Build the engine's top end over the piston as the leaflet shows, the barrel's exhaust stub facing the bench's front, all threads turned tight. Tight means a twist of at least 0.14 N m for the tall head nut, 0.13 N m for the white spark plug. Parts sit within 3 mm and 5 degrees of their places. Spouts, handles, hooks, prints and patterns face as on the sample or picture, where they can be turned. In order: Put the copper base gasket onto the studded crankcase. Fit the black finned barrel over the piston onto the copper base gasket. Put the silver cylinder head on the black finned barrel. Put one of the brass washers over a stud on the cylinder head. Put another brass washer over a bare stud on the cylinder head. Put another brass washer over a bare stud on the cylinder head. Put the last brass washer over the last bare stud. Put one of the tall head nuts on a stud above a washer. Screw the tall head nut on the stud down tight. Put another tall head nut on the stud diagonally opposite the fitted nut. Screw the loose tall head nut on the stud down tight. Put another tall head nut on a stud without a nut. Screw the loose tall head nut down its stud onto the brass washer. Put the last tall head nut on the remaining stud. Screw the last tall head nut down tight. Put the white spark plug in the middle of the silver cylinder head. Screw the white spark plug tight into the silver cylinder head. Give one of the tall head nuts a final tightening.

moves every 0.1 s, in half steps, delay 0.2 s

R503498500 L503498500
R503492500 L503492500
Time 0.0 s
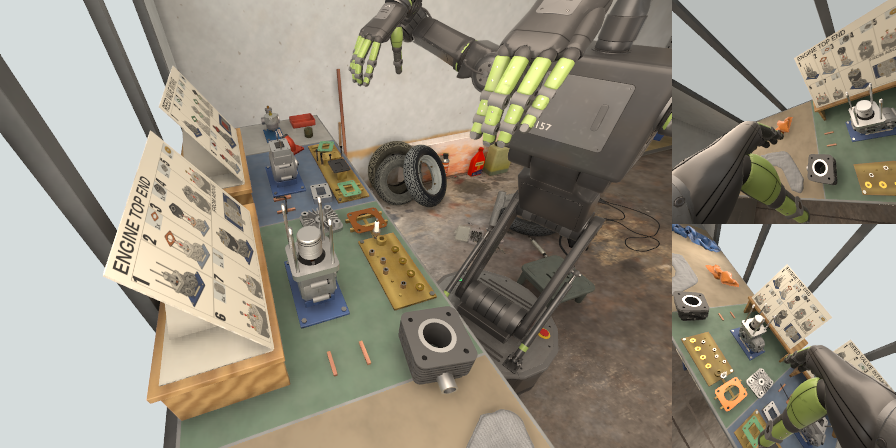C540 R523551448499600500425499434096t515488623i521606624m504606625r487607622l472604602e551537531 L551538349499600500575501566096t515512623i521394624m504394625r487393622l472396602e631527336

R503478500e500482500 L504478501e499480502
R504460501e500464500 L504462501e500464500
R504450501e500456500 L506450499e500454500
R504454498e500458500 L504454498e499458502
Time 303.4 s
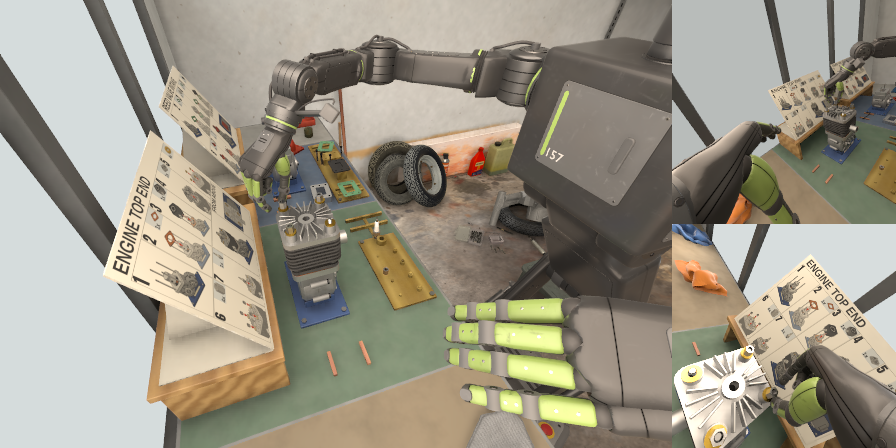C540 R464588375500600500433500426011t514528624i515564625m506544574r490541566l479539559e522546456 L540563288481586547596526490096t507530614i522383619m504382624r486381617l462377585e643548241

R512494541t502502500
R474500538
R453502512
R452502487
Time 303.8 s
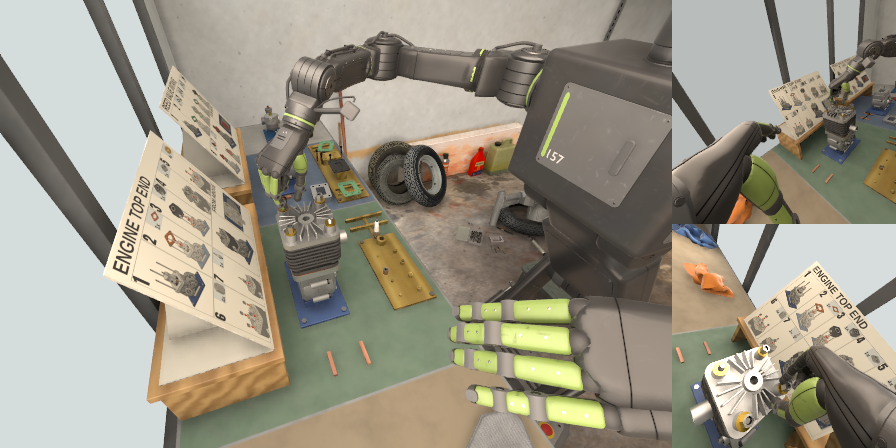C540 R472587377499600500433499425011t515529624i516566625m506544574r490541566l479539559e525546462 L541563287480586547596527491096t507530614i522383619m504382624r486381617l462377585e643549241

R492500464
R531498466
R549496495
R546496522t506503500e518492536
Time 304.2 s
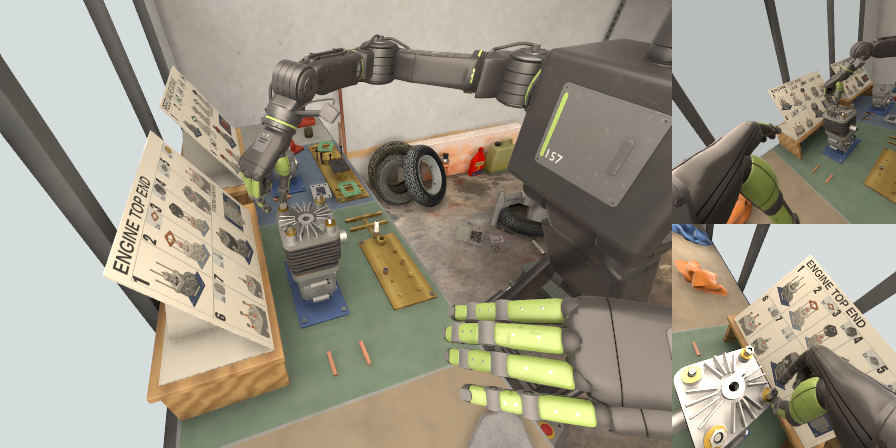C540 R464588375500600500433500426011t513528624i515565625m506544574r490541566l479539559e522547456 L540563288481586547596526490096t507530614i522383619m504382624r486381617l462377585e643549241

R509496542e516494529
R474498538
R453504512t499500500i499499500
R450502490t499500500i498495500
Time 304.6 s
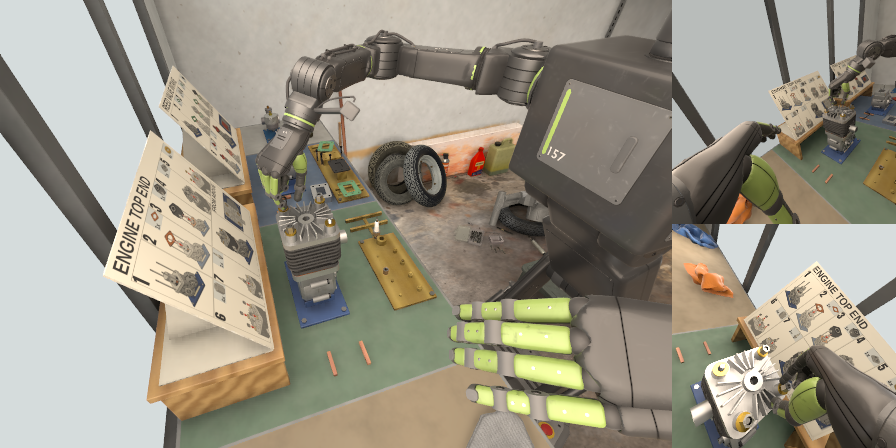C540 R472587377499600500433499425011t516529624i516566625m506544574r490541566l479539559e525545462 L541563287480586547596527491096t507530614i522383619m504382624r486381617l462377585e643548241

R474500481i500498500
hold
hold
hold
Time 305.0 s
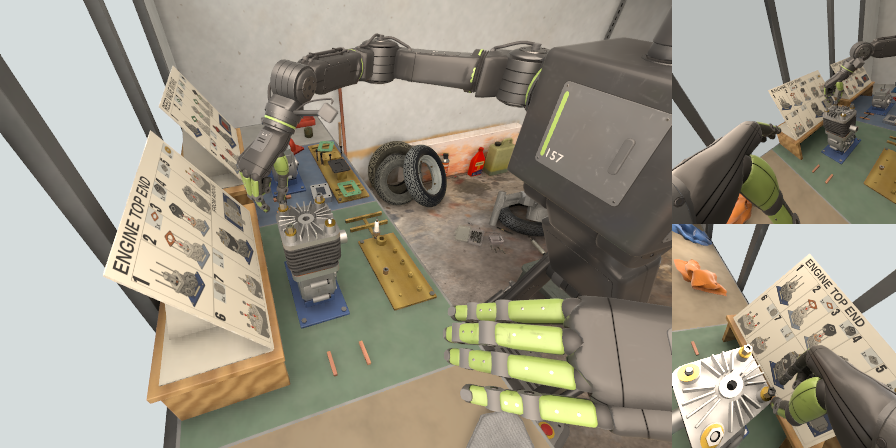C540 R463588376500600500433500426010t515529624i515565626m506544574r490541566l479539559e522546457 L540563288481586547596526490096t507530614i522383619m504382624r486381617l462377585e643548241

R502498501
hold
R510500493
R530498477
